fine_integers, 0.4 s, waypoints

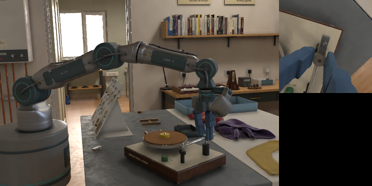R 705 -367 122, 3 -3 -100, 44 -90 4, 21. Base. Camera 294 -1330 460, 16 97 -16, 99 -17 -3
70488,-36718,12248,30276,7041,283,2104,0,0,0

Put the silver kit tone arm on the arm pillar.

70415,-36700,11778,30273,7040,266,1480,-1,0,0
